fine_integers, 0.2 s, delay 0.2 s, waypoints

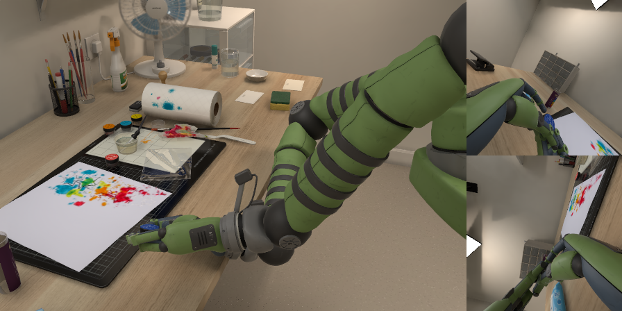R 673 -309 109, 88 31 35, 38 -92 -12, 16, tips 16 20 147, 14 66 145, 6 37 68. L 675 -312 123, 34 -82 -45, -94 -31 -15, 32, tips 16 -7 146, 15 -74 144, 7 -34 82. Camera 821 330 646, -37 -78 -50, -90 43 1
67308,-30941,10916,-15923,-1673,-22400,1624,1562,2003,14660,1413,6594,14481,630,3660,6763,67508,-31188,12305,18082,-14460,12522,3187,1631,-702,14593,1527,-7395,14440,658,-3383,8166

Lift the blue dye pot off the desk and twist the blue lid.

67306,-30982,10919,-15907,-1866,-22500,38,1362,2904,14660,1564,5408,14179,656,3597,6698,67472,-31314,12205,18083,-14466,12529,3067,1489,-652,14598,1527,-7402,14339,709,-3302,8216
